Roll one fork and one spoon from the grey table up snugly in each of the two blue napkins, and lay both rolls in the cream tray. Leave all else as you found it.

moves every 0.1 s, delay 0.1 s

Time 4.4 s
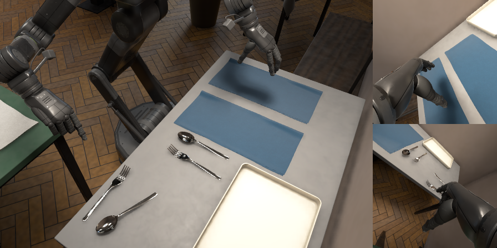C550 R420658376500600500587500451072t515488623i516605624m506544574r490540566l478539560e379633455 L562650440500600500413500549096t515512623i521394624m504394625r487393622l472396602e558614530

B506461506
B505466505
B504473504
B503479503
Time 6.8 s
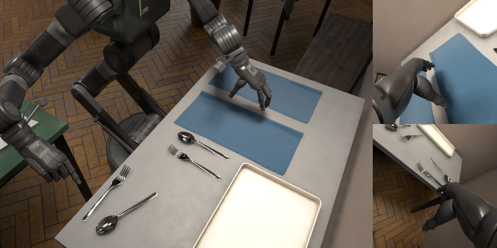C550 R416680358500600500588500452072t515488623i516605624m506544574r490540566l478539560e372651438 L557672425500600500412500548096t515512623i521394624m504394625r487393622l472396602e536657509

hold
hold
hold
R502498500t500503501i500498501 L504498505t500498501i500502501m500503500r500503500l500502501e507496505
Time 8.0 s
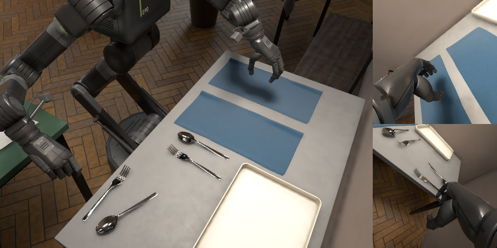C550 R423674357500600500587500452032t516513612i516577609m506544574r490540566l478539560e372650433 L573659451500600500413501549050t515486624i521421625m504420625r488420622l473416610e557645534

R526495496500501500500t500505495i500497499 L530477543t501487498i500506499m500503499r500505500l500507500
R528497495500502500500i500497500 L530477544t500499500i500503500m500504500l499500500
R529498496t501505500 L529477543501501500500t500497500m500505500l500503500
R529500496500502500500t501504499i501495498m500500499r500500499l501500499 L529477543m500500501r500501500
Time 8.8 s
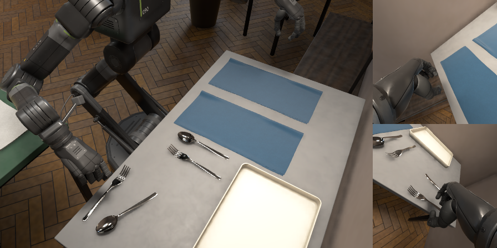C550 R444674353500600500586500449021t516521606i517570607m507544574r490540566l479539559e377651421 L595641483500600500414500552033t515475624i521429625m504425625r488425622l473423609e562637559

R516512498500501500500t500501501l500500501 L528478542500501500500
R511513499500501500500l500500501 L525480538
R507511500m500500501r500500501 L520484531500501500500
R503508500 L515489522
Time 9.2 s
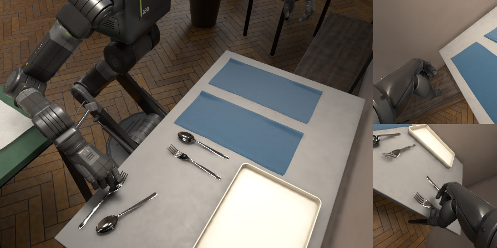C550 R450680352500600500585500447019t516523607i517571607m506544574r490541566l479539560e380653419 L606632501500600500415500553039t515480624i521426625m504425625r488425622l473423609e562630572

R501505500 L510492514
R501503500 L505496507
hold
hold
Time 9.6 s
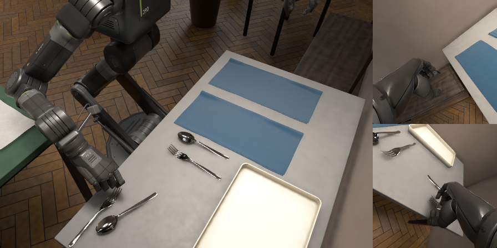C550 R450681352500600500585500447019t516523607i517571607m506544574r490540566l478539560e380653419 L608630504500600500415500553039t515480624i521426625m504425625r488425622l473423609e562628574

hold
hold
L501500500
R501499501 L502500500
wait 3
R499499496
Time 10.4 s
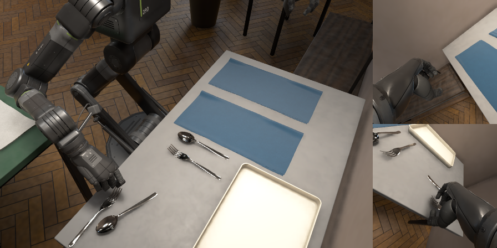C550 R450681352500600500585500447019t516523607i517571607m506544574r490540566l478539560e380653419 L609630504500600500415500553039t515480624i521426625m504425625r488425622l473423609e562628574

R498499491
R497498482500501500500
R495499475500502500500
R493499469500502500500
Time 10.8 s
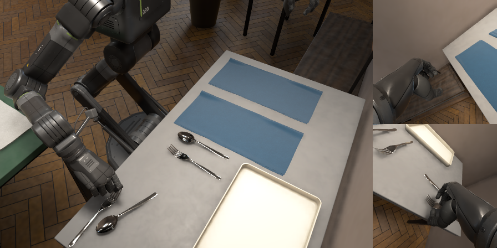C550 R449681348500600500585500447019t516523607i517571607m506544574r490540566l479539560e380652417 L609630504500600500415500553039t515480624i521426625m504426625r488425622l473423609e562628574

R492499467500502500500
R494499474
R497499482
R499499492
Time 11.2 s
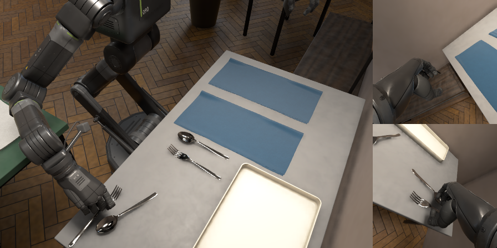C550 R446681335500600501583500445019t516523607i517571607m506544574r490540566l479539560e383650409 L609630504500600500415500553039t515480624i521426625m504426625r488425622l473423609e562628574

R500498498499501500500
R500499501
hold
hold
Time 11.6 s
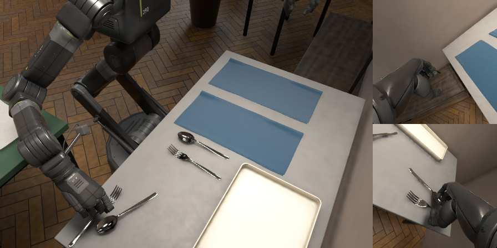C550 R446681334500600500583500444019t516523607i517571607m506544574r490540566l479539560e384650409 L609630504500600500415500553039t515480624i521426625m504426625r488425622l473423609e562628574

R500505501t501505500i500496501
R500512501
R500518500i501495500
R500518500i501495500
R500515501i501495500
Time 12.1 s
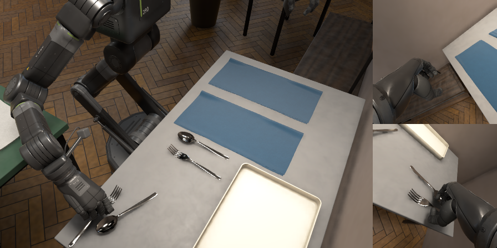C550 R446686334500600500583500444012t517528607i517567608m506544574r490540566l479539560e384652410 L609630504500600500415500553039t515480624i521426625m504426625r488425622l473423609e562628574

R500510501t500501500i500495500
Rt500502500i500495500
R501501500t500503500i500495500
Rt500504500i501495500
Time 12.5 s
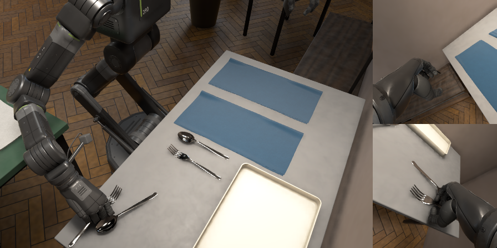C550 R446690335500600500583500444008t517529607i518562608m506543574r490540566l479539560e385653411 L609630504500600500415500553039t515480624i521426625m504426625r488425622l473423609e562628574

R501499500500500501500t500504500i501494500
Rt500504499i500500499
hold
R500499501t500503500
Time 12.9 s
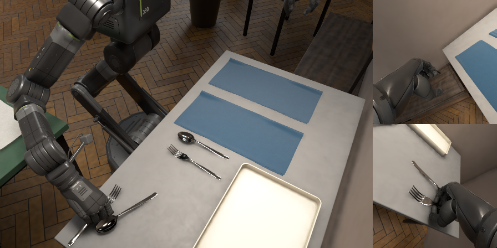C550 R446690334499600500583501444001t517534606i519557608m506544574r490540566l479539560e385652411 L609630504500600500415500553039t515480624i521426625m504425625r488425622l473423609e562628574

Rt500503500
R500497501
R500495500t500503500
R501491500t500503500
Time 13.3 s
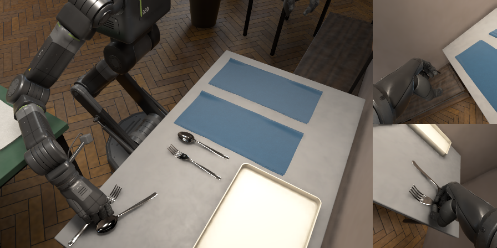C550 R446690335499600500583500444000t517537606i518559607m506544574r490540566l479539560e384652411 L609630504500600500415500553039t515480624i521426625m504425625r488425622l473423609e562628574

R501487500
R501483501t500503500
R500481501t500503500
R500482500t500499499
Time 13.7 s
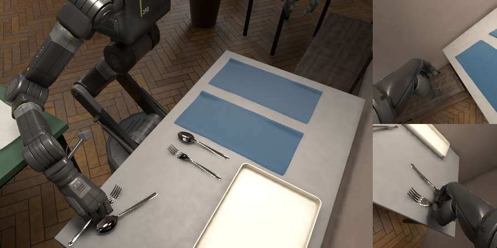C550 R446686335499600500583500444000t517540607i518559607m506544574r490540566l479539560e384651410 L609630504500600500415500553039t515480624i521426625m504426625r488425622l473423609e562628574

R501486500t500501498i500497499m500500499r500500499l500500499
R501491500t500501500i500498501m501500500r500500499l501500500
Rt500503501i500496501m501500500r500499500
Rt500502501i500496501m500500501r500500501
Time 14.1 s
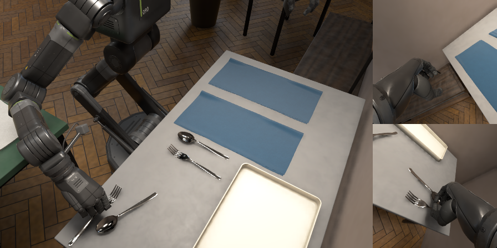C550 R446680334500600500583500444000t517541605i519557607m506544574r490540566l478539559e383649408 L609630504500600500415500553039t515480624i521426625m504425625r488425622l473423609e562628574

Ri501495499
Rt500501499i500498499m499500500
Rt500499500i500500499
Rt500492501i499507500
